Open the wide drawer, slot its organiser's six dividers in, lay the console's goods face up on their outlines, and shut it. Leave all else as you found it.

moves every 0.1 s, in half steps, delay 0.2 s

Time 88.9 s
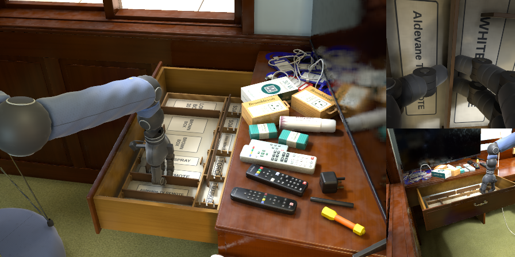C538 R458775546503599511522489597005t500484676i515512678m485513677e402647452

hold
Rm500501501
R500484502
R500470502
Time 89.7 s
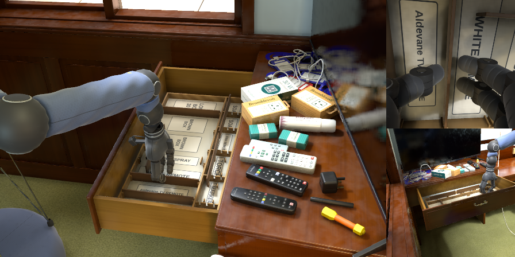C538 R459770546503599511521489597015t500480676i515518678m485519678e401645452

R494478529500468502500i500501500
R492490537500464500500
R494498540500462500500
R494498540502462500500e520492533
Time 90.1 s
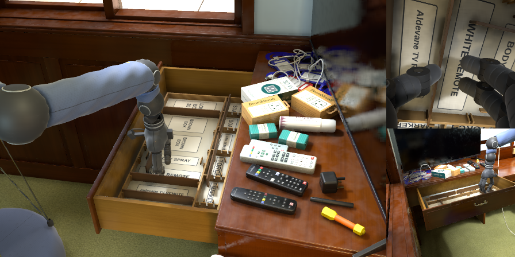C538 R458765550501599511504489599022t500477677i515521678m485521678e402641454

R492496539502462502500
R492496539500460500500
R492498539500462500500
R492498539500462500500
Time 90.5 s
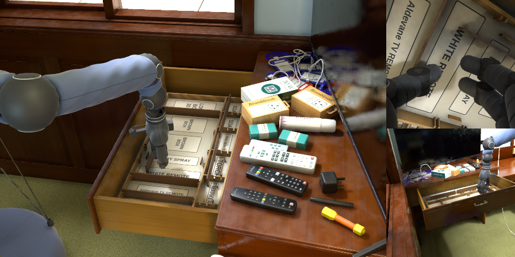C538 R456765559496599512476487596022t500477677i515521678m485522678e406638461

R492496539500462500500
R492496541502462500500
R494496540502462500500e519488545
R494498540500462502500e521490547
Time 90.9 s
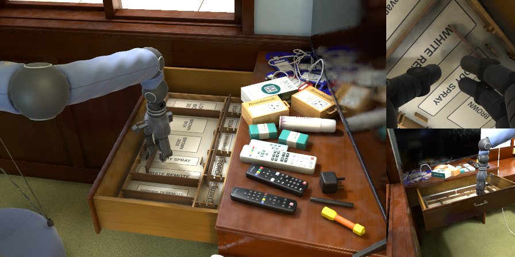C538 R455765567493599511451487586022t500477677i515521678m485522678e410637468

R494496540500462500500e519490547
R492498539500462500500
R492496539500462500500
R494496542500462500500
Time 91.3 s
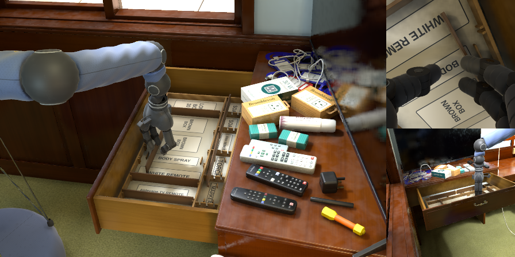C538 R454765575490599509429486569022t500477677i515521678m485522678e414634478

R492496541502462500500
R492498539502462500500
R494498538500462500500
R492498539500464500500
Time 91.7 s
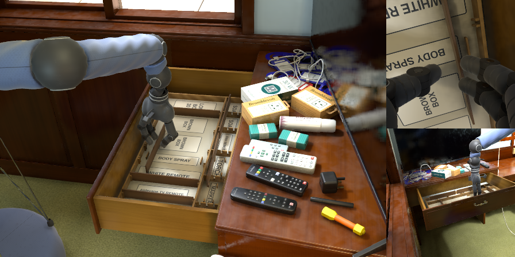C538 R452765583487599507413485547022t500477677i515521678m485522678e417632487

R492500531500470500500
R494504517500478500500e508496532
R496504507500488500500
hold
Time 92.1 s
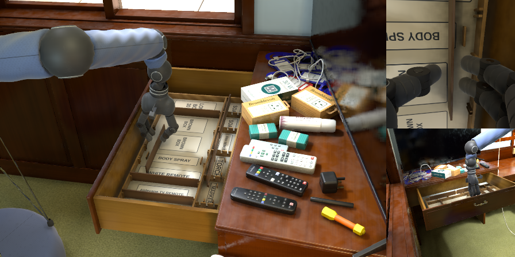C538 R451765590485599504404485523022t500477677i515521678m485522678e420630498

hold
hold
R498510502
R496522501
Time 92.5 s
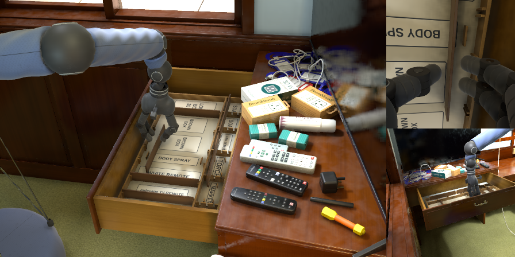C538 R451766590485599503404485521022t500477677i515521678m485522678e420630499

R494528501
R494528501
R493526503500500500500
R493522503
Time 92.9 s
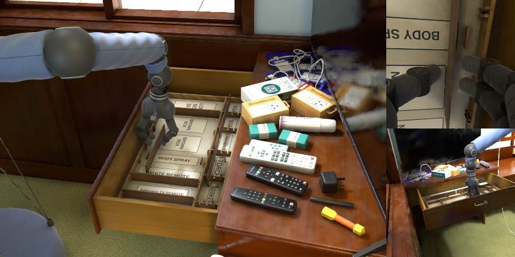C538 R450771590485599503404484521022t500477677i515521678m485522678e421632499

R496512501
R496504501
R498498502
Rt500504500i500495500m500495500
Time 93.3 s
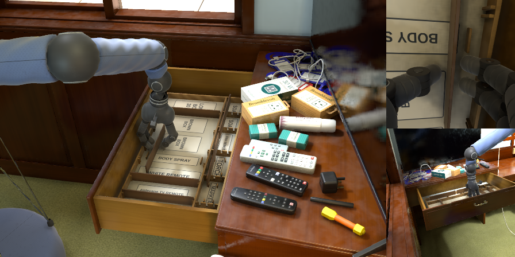C538 R450775590485599503404484522022t500477677i515521678m485522678e422636500

Rt500505500m500494500
Rt500505500i500495500m500494500
Rt500505500i500494500m500494500
Rt500505500i500494500m500494500
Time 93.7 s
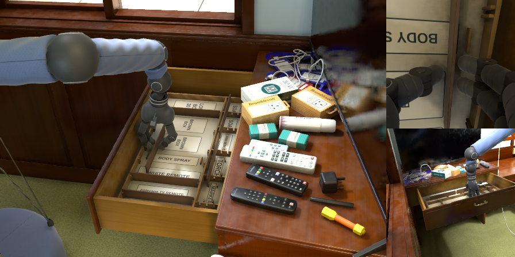C538 R449775590485599504404484521014t500481677i515517678m485517678e422636500

Rt500505500i500494500m500494500
Rt500505500i500494500m500494500
Rt500505500i500495500m500495500
Rt500507497i500494497m500494497
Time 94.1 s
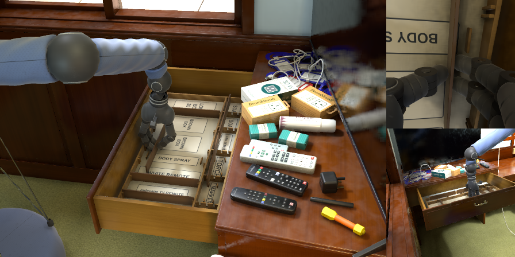C538 R449775590485599504404484521002t500486677i515511678m485511679e422636500

Rt500522488i500483491m500482491
Rt500534478i500473484m500472484
Rt500537475i500470483m500470482
Ri500470483m500469482
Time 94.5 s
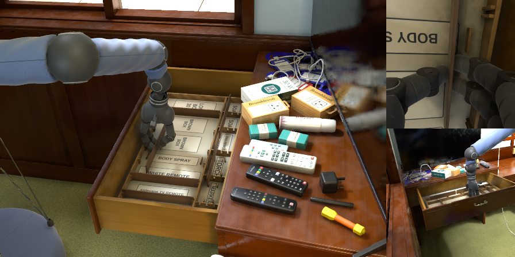C538 R449775590485599504404484521000t500489676i515509678m485509678e422636500

hold
hold
R498484502
R500470502
R504460501
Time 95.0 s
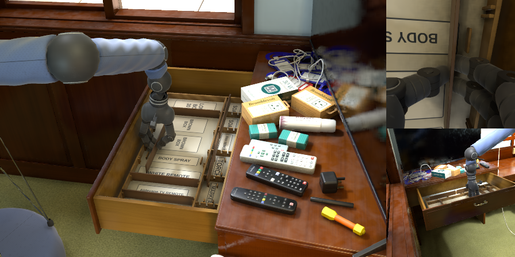C538 R449774590485599504404484521000t500489675i515509677m485509678e422636499

R509456498e496476499
R509446498500502502500e494468499
R506434499500506500500e491462494
R502420500500512500500
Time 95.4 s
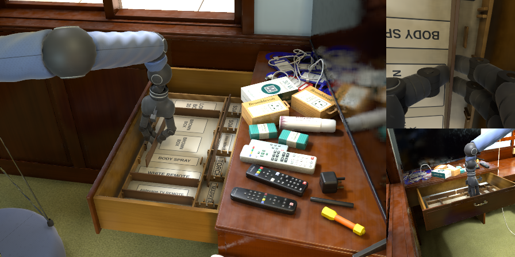C538 R451767590485599504404484522000t500489675i515509677m485509678e421632499

R504410501498518500500
R506432501498526500500
R510458500500532500500
R513482497500536500500
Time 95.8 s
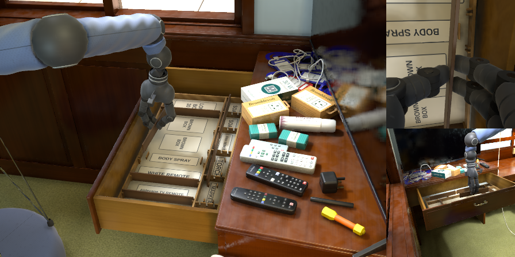C538 R453749590486599505407485534000t500489675i515509677m485509678e417622495

R513486498498536500500
R512490500498536500500
R512488500500536500500e498508487
R513488497500536500500
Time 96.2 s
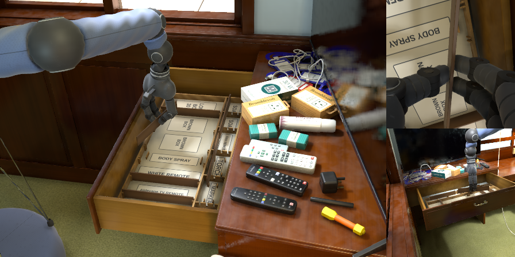C538 R455747589487599508417485554000t500489675i515509677m485509678e417623492

R513486498498536498500
R513488498498536498500
R512486500500536498500
R513486498500536500500
